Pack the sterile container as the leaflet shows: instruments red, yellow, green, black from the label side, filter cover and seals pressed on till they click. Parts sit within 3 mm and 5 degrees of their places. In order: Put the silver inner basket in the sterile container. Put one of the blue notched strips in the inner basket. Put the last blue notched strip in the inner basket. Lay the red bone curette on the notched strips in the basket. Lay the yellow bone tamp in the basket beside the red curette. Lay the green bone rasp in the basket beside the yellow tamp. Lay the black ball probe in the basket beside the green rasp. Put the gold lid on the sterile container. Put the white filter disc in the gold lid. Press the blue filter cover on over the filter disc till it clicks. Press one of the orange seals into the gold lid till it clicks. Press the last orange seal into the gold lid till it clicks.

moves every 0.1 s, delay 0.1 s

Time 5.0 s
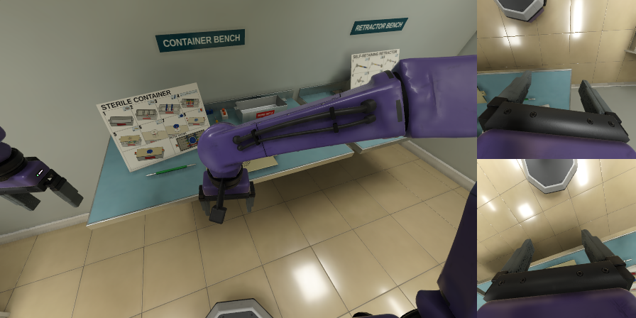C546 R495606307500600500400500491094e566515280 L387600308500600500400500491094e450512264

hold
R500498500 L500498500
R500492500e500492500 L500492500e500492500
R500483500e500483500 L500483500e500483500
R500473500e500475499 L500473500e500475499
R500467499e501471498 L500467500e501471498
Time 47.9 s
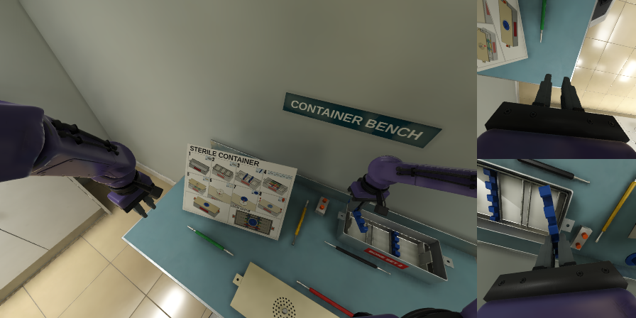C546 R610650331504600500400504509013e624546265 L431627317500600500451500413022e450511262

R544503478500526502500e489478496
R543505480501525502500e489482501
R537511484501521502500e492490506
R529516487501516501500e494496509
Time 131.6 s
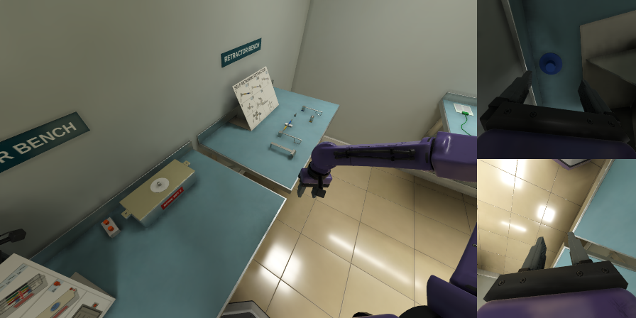C546 R568649346500600500400500504044e607546289 L336658277493599493568500427092e393539272

hold
hold
hold
hold
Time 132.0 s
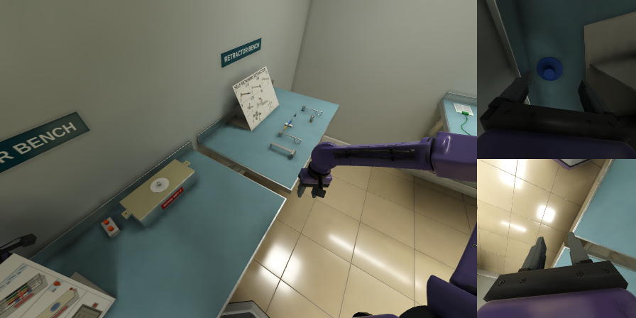C546 R568649346500600500400500504044e607546289 L336664277492599493568500427092e391543272

L498503501500500500460
L496506502500500499460
L493511503500500499470
L491515503
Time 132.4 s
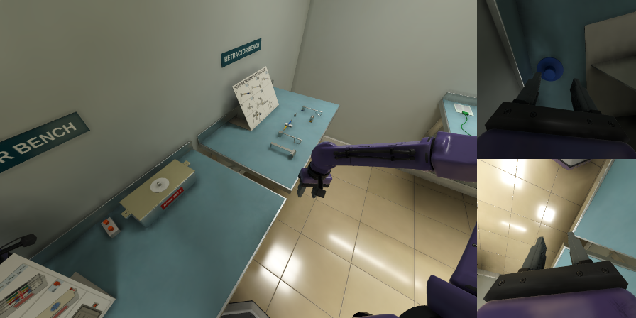C546 R568649346500600500400500504044e607546290 L336665277493599493568500427052e390543273

L490518504
L490520503
L492520502
L495519500
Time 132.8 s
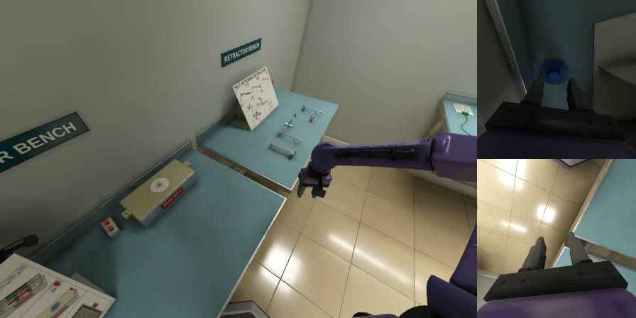C546 R568649346500600500400500504044e607546289 L333670278493600493568499427044e388549273

L497518499
L498518499
L498513499
hold
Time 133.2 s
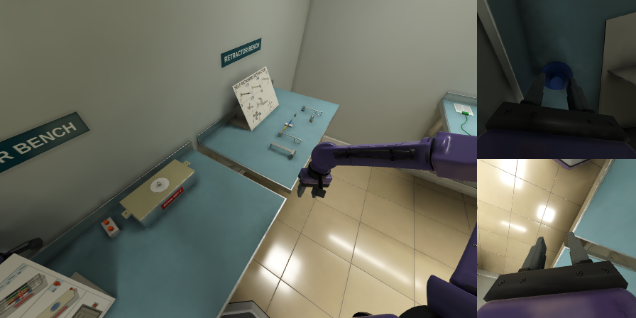C546 R568649346500600500400500504044e607546290 L331676278493600493568499427044e385554273

hold
hold
hold
L501500500500500500460
L500500500500500500460
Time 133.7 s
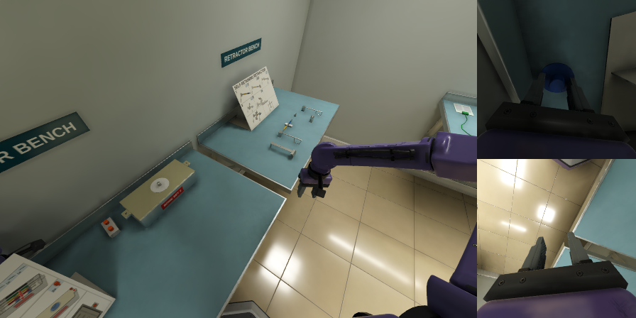C546 R568649346500600500400500504044e607546290 L331678278493600493568500427044e384556273

L500500500500500500467
hold
L502492502
L505479506
